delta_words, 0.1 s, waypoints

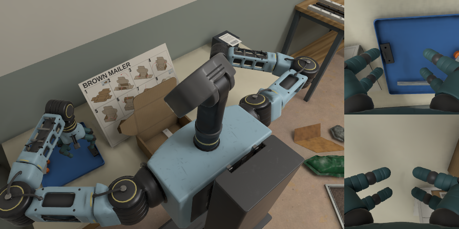R 166 812 812, 0 100 0, -79 0 -61, 29, tips 19 -22 109, 19 23 109, -19 23 109, -19 -23 109. L -372 834 557, 1 100 -1, -88 1 -48, 64, tips 19 40 124, 19 -40 123, -19 -40 124, -19 40 124. Base. Camera 1720, -1 75 66, 100 2 0

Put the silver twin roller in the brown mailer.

R right 1 up 1 tipaway 1 open 1t500499500i500501500m500501500r500500500 L left 41 down 19 away 3 ccw 3 tipleft 1 close 1t500500500i500500500m500500500r500500499 B500500500
